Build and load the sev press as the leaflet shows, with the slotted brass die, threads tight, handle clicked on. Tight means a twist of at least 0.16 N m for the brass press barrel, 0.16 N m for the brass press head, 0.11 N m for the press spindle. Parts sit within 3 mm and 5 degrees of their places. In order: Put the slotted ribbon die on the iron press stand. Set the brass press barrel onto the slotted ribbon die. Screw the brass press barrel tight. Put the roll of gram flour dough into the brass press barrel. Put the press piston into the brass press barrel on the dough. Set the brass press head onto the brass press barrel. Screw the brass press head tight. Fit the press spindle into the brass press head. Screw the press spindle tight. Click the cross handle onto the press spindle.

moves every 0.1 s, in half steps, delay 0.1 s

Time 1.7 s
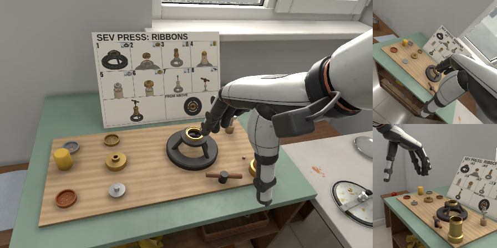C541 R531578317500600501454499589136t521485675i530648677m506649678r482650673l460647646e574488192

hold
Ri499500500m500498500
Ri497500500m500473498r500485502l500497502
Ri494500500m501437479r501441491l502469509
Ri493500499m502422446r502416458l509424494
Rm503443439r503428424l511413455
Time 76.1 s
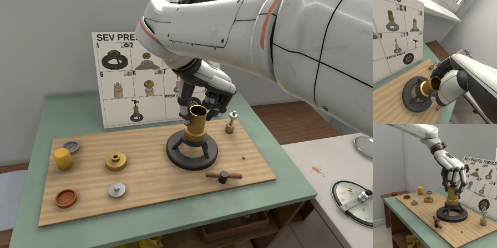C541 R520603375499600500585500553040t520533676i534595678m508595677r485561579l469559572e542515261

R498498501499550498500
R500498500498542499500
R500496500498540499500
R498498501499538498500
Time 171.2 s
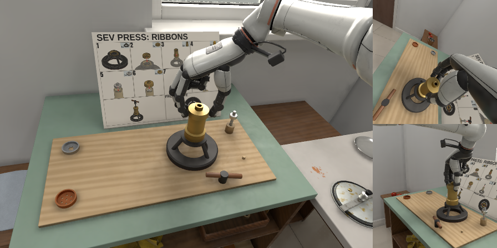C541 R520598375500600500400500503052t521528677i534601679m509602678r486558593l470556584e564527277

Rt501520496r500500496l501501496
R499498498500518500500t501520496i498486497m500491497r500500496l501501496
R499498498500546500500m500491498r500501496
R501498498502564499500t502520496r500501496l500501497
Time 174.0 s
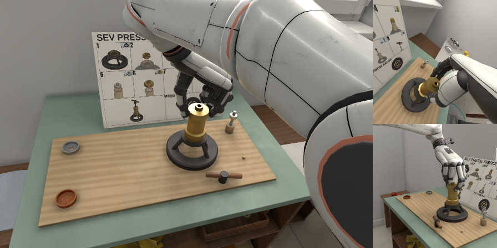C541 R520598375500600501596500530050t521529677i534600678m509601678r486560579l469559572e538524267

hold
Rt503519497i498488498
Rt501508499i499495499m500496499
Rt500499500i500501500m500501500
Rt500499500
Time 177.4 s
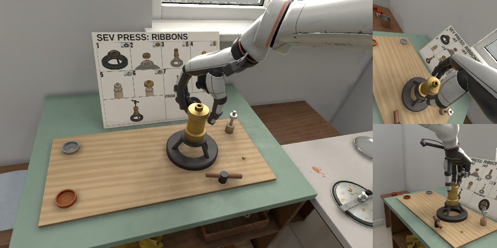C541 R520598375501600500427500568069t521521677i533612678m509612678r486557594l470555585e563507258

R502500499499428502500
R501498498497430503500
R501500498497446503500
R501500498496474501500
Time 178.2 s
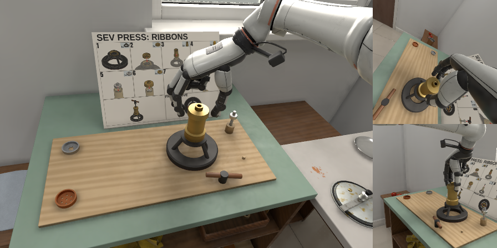C541 R520598375500600500400500503069t521521677i533612678m509612678r486557594l470555585e564527276

hold
Rt500505500i500495500m500495500
Rt500504500i500495500m500495500
Rt500504500i500495500m500495500
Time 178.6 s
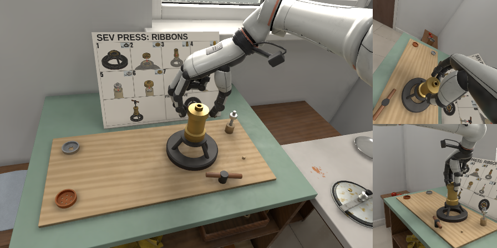C541 R520598375500600500400500503060t521526677i533607678m509607678r486557594l470555585e564527277

Rt500499500i500495500m500495500
Ri500495500m500495500
Rt500501500i500499500m500499500
Rt501508499i500498500m500497499r500500498l500500499
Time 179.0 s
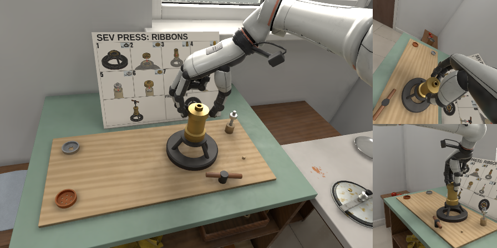C541 R520598375500600500400500503055t521526677i533602678m509602678r486557594l470555585e564527277

Rt501516498i500495499m500495498r500500496l501500496
Rt501519496i499492498m500492497r500500496
Rm500491497r500500496l501501496
R499498498500514500500t501518497i499490498m500490497r500500496l501501496
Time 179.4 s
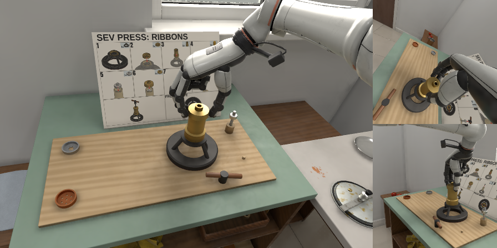C541 R520598375500600500400500503052t521529677i534601678m509602678r486557591l470556581e564527277

R499498498500540500500r500500496
R499498498502560499500r500501496l500501497
R501498498502570499500r500501496l500501497
R501498498502574499500
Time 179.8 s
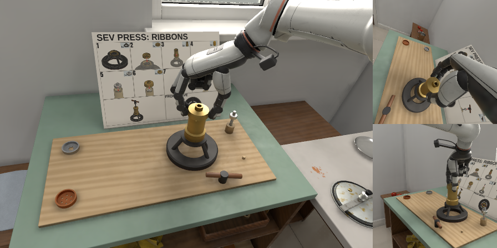C541 R520598375500600499404500529051t521528677i534600678m509601678r486557586l470557577e564518269

R501498498503572497500t502519497i499492499r500501496l500501497
R501498498503562497500
R501498498504552499500
R501500498501548498500i498491498r499502498l500501498
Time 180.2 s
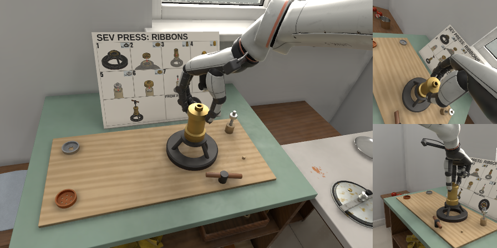C541 R520598375499600499431500573051t520529677i534601678m509601678r486558582l469558574e563506257

R501500498501548498500
R501500498501546498500
R501500498501544496500t503519497r500502499
R501500498501542496500
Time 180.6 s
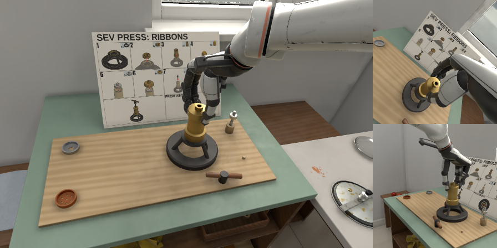C541 R520598375499600499458500591051t521529677i534601678m509601678r486560580l469559572e560502251

R501500498501542496500
R501500498501544496500
R501500498501546498500
R501500498501548498500
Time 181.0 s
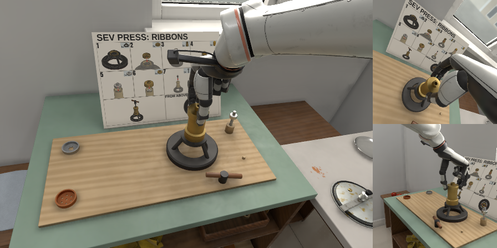C541 R520598375499600500493500600051t521529677i534601678m509601678r486561579l469559572e557501249

R499500498499554496500
R501500498499570496500
R501498498499584496500
R501498498499586496500
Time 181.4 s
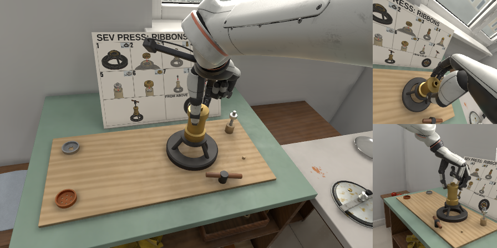C541 R520598375498600500536500593051t519529677i534601678m509602678r486561579l469559572e552504251

R501498498499584496500
R501500496499576496500t509518497
R498498499499570496500
R498500501497564497500t516518497i498490498m500492498
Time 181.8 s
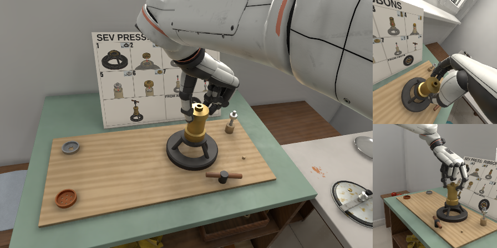C541 R521598374499600501583500556050t512530676i534601678m509600677r486561579l469559572e542515260

R499500498498542499500
hold
hold
Rt505518497
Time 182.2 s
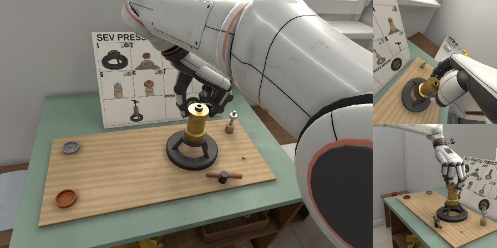C541 R520598375500600501595500530051t522529677i534601678m509602678r486561579l469559572e537526268

Rt504514498i499493499m499493498
Rt501505499i499498499m500497499
R501500496500504500500t500499500i500501500m500501500
Rt500499500i500501500
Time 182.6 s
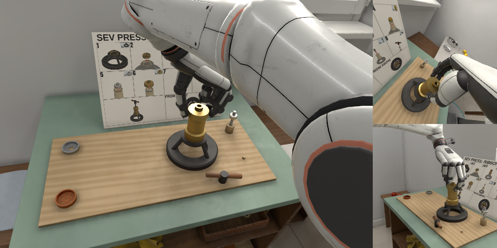C541 R520598375500600500596500530052t521529677i534602678m509603678r486561579l469559572e537526268

Rt500498500i500501500m500502500
Rt500498500i500502500m500502500
Rt500494500i500506500m500506500r500499502l500499502
Rt500494500i499509500m500507500
R502498499i499507500r500497508l500499506
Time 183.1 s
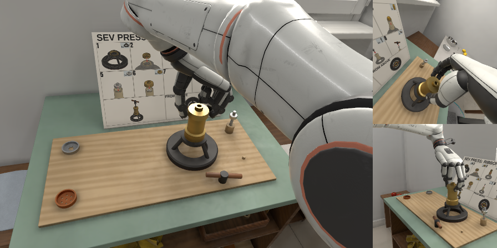C541 R520598374500600500596500528059t521526677i534605678m509606678r486561580l469559572e537527268

Ri499503500r500498505l502496506
Rr500496506l501498508
Rr500499507
R501496498l500501504
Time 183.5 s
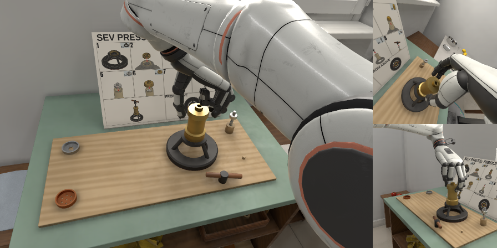C541 R520598375500600500596500528069t521521677i533612678m509612678r486558587l470555579e537527268

R501490498r500501505l501500503
R501482498500498500500
R502468499500494500500
R502458501500490500500
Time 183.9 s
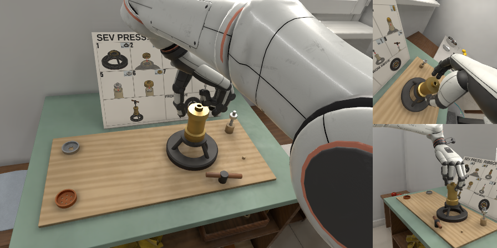C541 R520597374500600500596500528069t521521677i533612678m509612678r486557593l470556584e537526268

R510454505500484500500
R517458510500478500500
R526466517500472500500
R534476523501468502500
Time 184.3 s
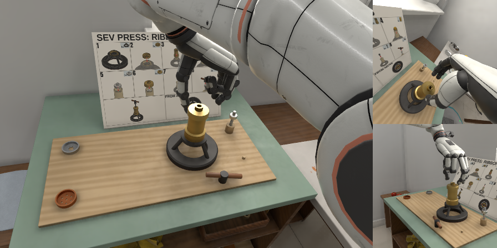C541 R522588376501600500592499540069t521521677i533612678m509612678r486557594l470556584e540522266

R544488531501466502500
R548494536501464502500
R551500537502462501500
R550504535502464501500
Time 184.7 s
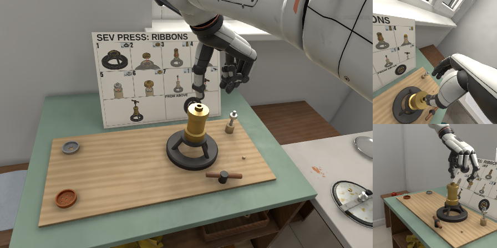C541 R530585383500600499578500562069t521521677i533612678m509612678r486557594l470556584e546516263

R546512530502464501500
R542520529502464501500
R537530527502464501500
R535540525502464501500
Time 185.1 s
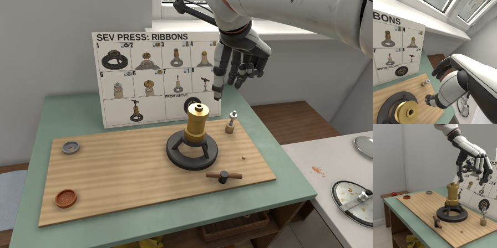C541 R540588390501600499558501582069t521521677i533612678m509612678r486557594l470556584e554512262

R531548522503464503500
R531550520503464503500
R530550518503464503500
R528550519502466501500
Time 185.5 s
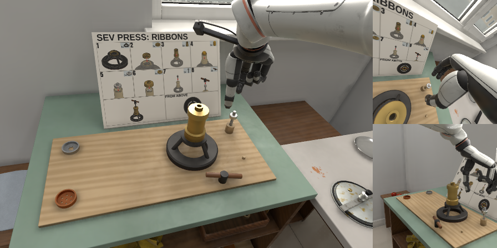C541 R546596395501600499536501593069t521521677i533612678m509612678r486557594l470556584e559512264

R525542515502470501500
R520536513503476503500
R515524508503484503500
R510516505502490501500
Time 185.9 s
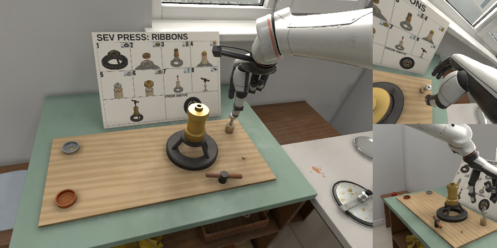C541 R552607399501600499510501599069t521521677i533612678m509612678r486557594l470556584e564515267

hold
hold
hold
hold
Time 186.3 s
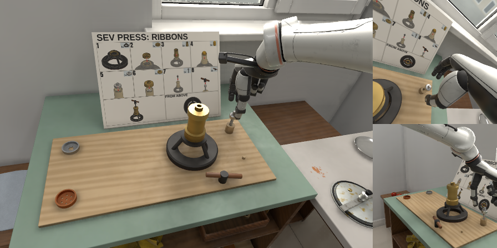C541 R553609400500600500506500600069t521521677i533612678m509612678r486557594l470556584e565516268

hold
R501504498t500506500i500494500m500494500
R501512498t500511500i500489500m500488500
R501524498t500512500i500488500m500488500
R499530498t500502500i500499500m500499500
